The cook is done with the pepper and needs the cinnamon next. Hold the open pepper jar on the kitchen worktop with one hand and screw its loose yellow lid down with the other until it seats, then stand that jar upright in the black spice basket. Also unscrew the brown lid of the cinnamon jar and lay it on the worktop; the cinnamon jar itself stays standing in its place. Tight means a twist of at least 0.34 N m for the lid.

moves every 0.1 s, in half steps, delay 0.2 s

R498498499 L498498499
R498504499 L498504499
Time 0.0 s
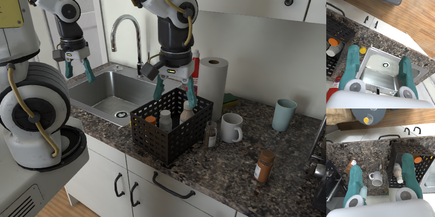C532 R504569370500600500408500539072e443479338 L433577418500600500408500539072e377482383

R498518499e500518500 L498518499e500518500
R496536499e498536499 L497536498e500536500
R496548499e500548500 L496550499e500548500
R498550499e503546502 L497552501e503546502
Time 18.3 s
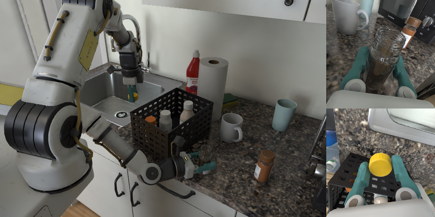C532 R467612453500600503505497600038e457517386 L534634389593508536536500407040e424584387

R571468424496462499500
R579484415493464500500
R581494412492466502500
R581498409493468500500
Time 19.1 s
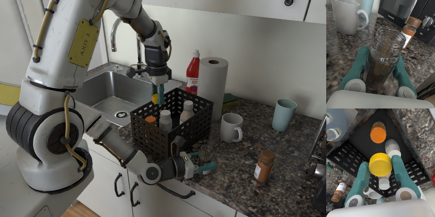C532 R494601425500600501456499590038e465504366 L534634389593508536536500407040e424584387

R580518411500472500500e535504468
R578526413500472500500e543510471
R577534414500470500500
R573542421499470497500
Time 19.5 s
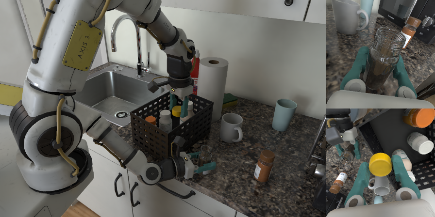C532 R511603407500600500438500579038e470504359 L534634389593508536536500407040e424584387

R565548430499470497500
R544542450499472497500
R525534469500470500500
R509516487500452500500
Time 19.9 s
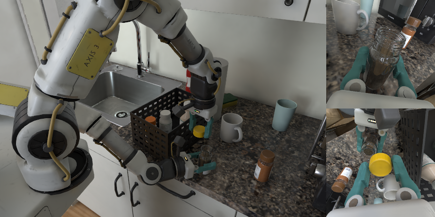C532 R526611392500600500424500565038e479507355 L534634389593508536536500407040e424583387

R501504496501428498500
R498498499501406498500
R497498498500392500500
R498498499500386500500
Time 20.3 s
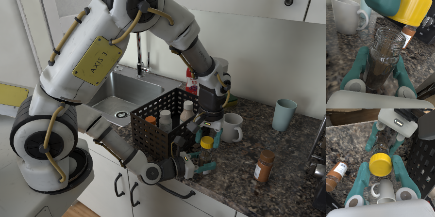C532 R529616388500600500407500537038e484510352 L534634389593508536536500407040e424583387

R497498501500386500500
R496498499501386498500
R496498499501386498500
R497498498500384500500
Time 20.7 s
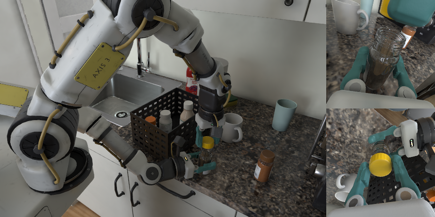C532 R530616388500600500407500463038e486511348 L534634389593508536536500407040e424583387

R498498499500384500500e520514470
R498496499500386500500
R498498499500390500500
R497498501501404498500
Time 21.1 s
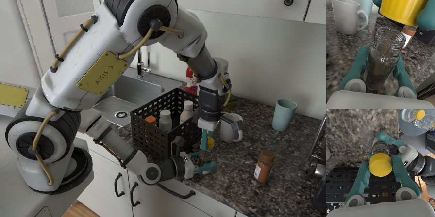C532 R529616388500600500462500408038e489513344 L534634389593508536536500407040e424583387

R496498499501424498500
R497496498500456500500
R497498498500482500500
hold
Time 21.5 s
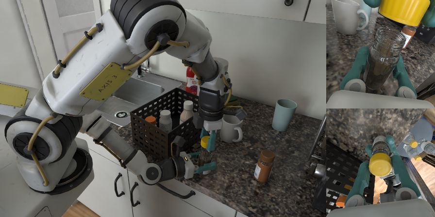C532 R529616388500600500527500404038e491514339 L534634389593508536536500407040e424583387

hold
hold
R498502499
R498512499
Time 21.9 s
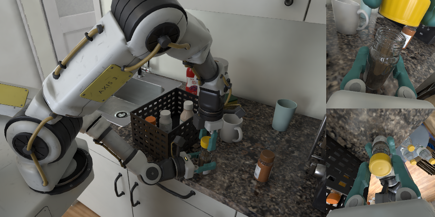C532 R529616388500600500534500406038e492515339 L534634389593508536536500407040e424583387

R498518499
R497520498
R497514498500506500500
R497508498500516500500
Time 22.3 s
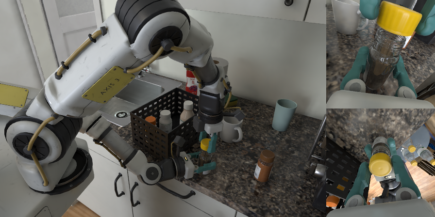C532 R530619388500600500534500406038e493516339 L534634389593508536536500407040e424583387

R496504499500524500500
R494502498500528500500
R495500497500530500500
R498498496500530500500
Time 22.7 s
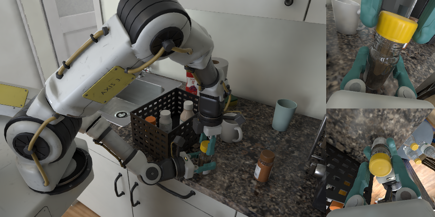C532 R529620388500600500523500403038e493517340 L534634389593508536536500407040e424584387

R499498497500530500500
R501500498500528500500
R502500501498528499500
R501500503498528499500
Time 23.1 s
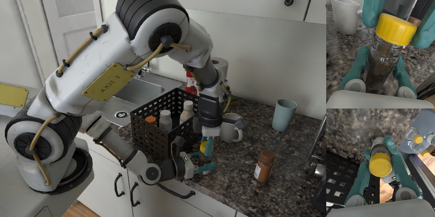C532 R529621387500600500503500400038e493516341 L534634389593508536536500407040e424583387

R499500502500530500500
R496502502501530498500
R494502501501528498500
R494502498500528500500
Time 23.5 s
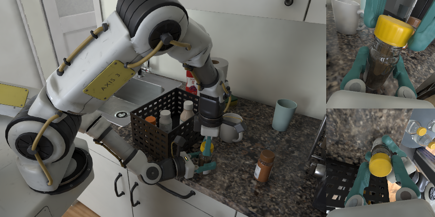C532 R530621388499600500483500401038e492516343 L534634389593509536536500407040e424583387

R495500497500528500500
R498502496500528500500
R498500499500522500500
R498500499500512500500
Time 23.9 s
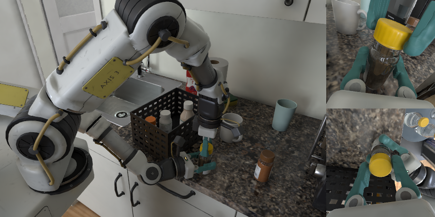C532 R529622388500600500464500407038e492515345 L534634389593508536536500407040e424583387

hold
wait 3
R497500498
R497504498500504500500
R497506498500510500500
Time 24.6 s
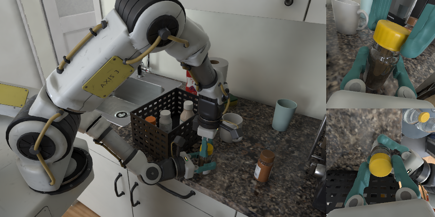C532 R529623388500600500457500410038e492515346 L534634389593508536536500407040e424583387

R498504499500526500500
R498502499500544500500
R498504499500568500500
R498504499500592500500
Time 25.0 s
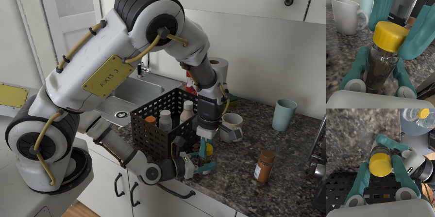C532 R529623388500600500447500415038e492515347 L534634389593508536536500407040e424584387

R498502499500606500500
R498502499500612500500
R498502499500616500500
R499502497501616498500
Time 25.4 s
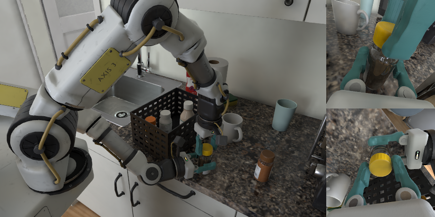C532 R529623388500600500407500462038e490514351 L534634389593508536536500407040e424584387

R499502497501616498500
R499504497500616500500
R498502499500614500500
R497504498500614500500
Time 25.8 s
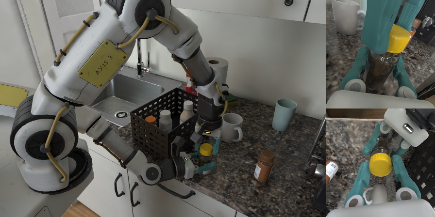C532 R529623388500600500408500539038e487513356 L534634389593508536536500407040e424584387

R497502498500614500500
R497502498500614500500
R498502499500614500500
R498504499500614500500
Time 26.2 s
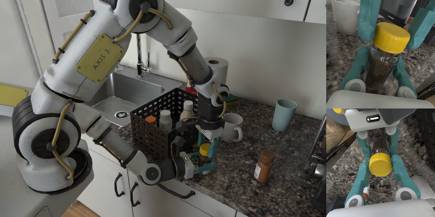C532 R529623388500600500462500592038e484513361 L534634389593508536536500407040e424584387

R498504499500614500500
R497502498500616500500
R497502498501616498500
R498502499501614498500
